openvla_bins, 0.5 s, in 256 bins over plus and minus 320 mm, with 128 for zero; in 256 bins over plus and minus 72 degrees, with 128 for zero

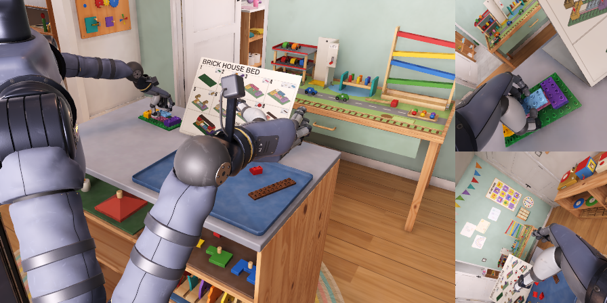R 73 -76 666, 0 -50 87, 98 18 10, 96, tips 15 -12 123, 21 106 124, 4 106 125, -13 107 122, -28 104 102. L -262 -149 1559, 3 91 41, -68 32 -66, 16, tips 17 -25 107, 17 -67 107, 6 -45 63, -10 -42 56, -22 -41 51. Base. Camera 1421, 2 -88 -47

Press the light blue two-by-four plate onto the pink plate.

128 128 128 128 128 128 255 128 128 128 128 128 128 128 128 128 128 128 128 128 128 128 128 130 131 128 126 126 1 128 128 128 128 128 128 128 128 128 128 128 128 128 128 128 128 128 128
